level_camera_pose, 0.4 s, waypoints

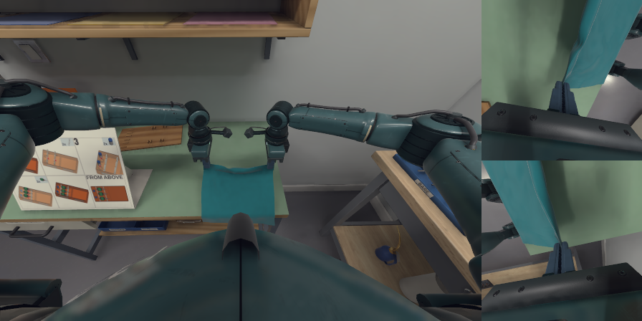R 109 453 386, 0 100 -1, 0 1 100, 2. L -126 453 391, -1 100 1, 0 1 -100, 2. Base. Head 0 48. Camera 576, 0 74 67, 100 0 0
R527613347500600499500501600002 L469613348499600501500501400002 B500500500 E500500

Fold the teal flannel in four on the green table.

R527615356500600500501500600000 L468615357499600501500501400000
